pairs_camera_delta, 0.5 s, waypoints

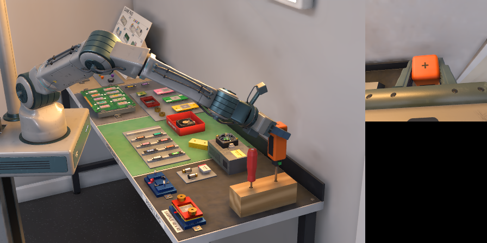R 284 30 1655, 79 35 51, 39 36 -85, 42. Base. Camera 943, -3 -91 -41

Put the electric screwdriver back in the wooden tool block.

position x=+0 y=+27 z=+12 rotation rx=+0.3 ry=+0.0 rz=+0.0 grip=-10 | base forward=+0 left=+0 turn_left=+0.0
